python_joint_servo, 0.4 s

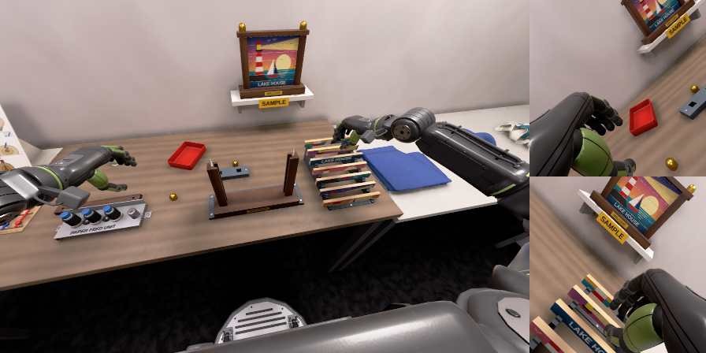R joints 58 73 -54 102 71 -42 13, 559 -353 173, 30 9 -95, 91 27 31, 20, tips 15 29 124, 21 64 125, 4 64 125, -12 65 122, -27 67 109. L joints 87 89 -84 133 50 -42 50, 458 290 223, 41 -10 -91, -88 21 -42, 49, tips 14 -15 124, 20 -78 126, 4 -79 125, -12 -79 122, -28 -81 109. Torso joints 436. Base. Camera 99 -12 554, 66 -10 -74, -15 -99 0
right.servo_j([1.006, 1.275, -0.941, 1.773, 1.242, -0.739, 0.232])
right.gripper.move(0.020)
right.move_thumb(0.015, 0.029, 0.124)
right.move_index(0.021, 0.064, 0.125)
right.move_middle(0.004, 0.064, 0.125)
right.move_ring(-0.012, 0.065, 0.122)
right.move_little(-0.027, 0.067, 0.109)
left.servo_j([1.520, 1.559, -1.471, 2.329, 0.865, -0.732, 0.865])
left.gripper.move(0.049)
left.move_thumb(0.014, -0.015, 0.124)
left.move_index(0.020, -0.078, 0.126)
left.move_middle(0.004, -0.079, 0.125)
left.move_ring(-0.012, -0.079, 0.122)
left.move_little(-0.028, -0.081, 0.109)
torso.move(0.436)
base.move(0.000, 0.000, 0.000)

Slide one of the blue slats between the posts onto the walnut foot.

right.servo_j([0.887, 1.239, -0.947, 1.781, 0.806, -0.718, 0.681])
right.move_thumb(0.015, 0.030, 0.124)
right.move_index(0.021, 0.065, 0.125)
right.move_middle(0.004, 0.065, 0.125)
left.move_thumb(0.015, -0.015, 0.124)
